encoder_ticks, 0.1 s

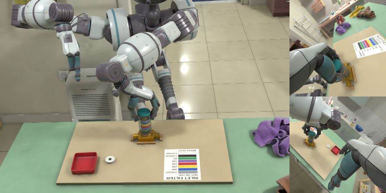R joints 43 107 20 118 98 -73 34, 602 -438 292, 0 0 -100, 100 0 0, 83, tips 21 -14 152, 22 126 154, 8 54 93. L joints 148 -17 -115 46 107 -115 145, 804 -193 136, -1 1 -100, 4 -100 -1, 45, tips 22 -23 153, 34 -89 155, 9 -89 154. Torso joints 275. Camera 2145 -395 1103, -83 13 -54, 20 98 -8
2538,3270,2273,3386,3166,1217,2432,83,21,-14,152,22,126,154,8,54,93,3734,1855,739,2576,3263,734,3697,45,22,-23,153,34,-89,155,9,-89,154,275

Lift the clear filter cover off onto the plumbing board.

2539,3270,2273,3387,3166,1217,2433,83,21,-14,152,22,130,153,8,55,93,3762,1800,597,2491,3439,735,3749,31,26,-42,149,33,-80,153,9,-80,152,275
